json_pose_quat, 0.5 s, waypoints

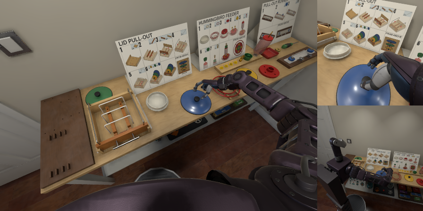R 520 -264 77, -18 46 -87, 93 36 0, 45, tips 12 10 105, 20 68 105, 6 68 105, -8 34 55, -18 33 50. Base. Head -5 58. Camera 119 -10 623, 53 -5 -84, -9 -100 0
{"arm": {"position": [0.520, -0.264, 0.077], "rotation": [0.215, -0.545, -0.798, -0.145], "gripper": 0.045, "thumb": [0.012, 0.010, 0.105], "index": [0.020, 0.068, 0.105], "middle": [0.006, 0.068, 0.105], "ring": [-0.008, 0.034, 0.055], "little": [-0.018, 0.033, 0.050]}, "base": [0.000, 0.000, 0.000], "head": [-0.093, 1.006]}

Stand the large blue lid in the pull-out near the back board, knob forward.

{"arm": {"position": [0.520, -0.267, 0.031], "rotation": [0.213, -0.545, -0.798, -0.145], "thumb": [0.013, 0.011, 0.105], "index": [0.020, 0.069, 0.105], "middle": [0.005, 0.068, 0.105]}, "base": [0.000, 0.000, -0.001], "head": [-0.096, 1.006]}
